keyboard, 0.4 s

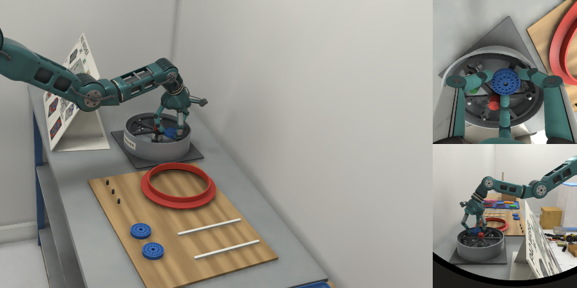R -33 857 1592, 0 100 -1, -59 0 -81, 54, tips 0 -34 152, 31 18 152, -31 18 152. Base. Camera 945, 7 49 87, 99 -13 0

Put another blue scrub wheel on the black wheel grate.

> a2 r43 s17 z11 thumb 0 -6 0 index 5 3 0 middle -5 3 0
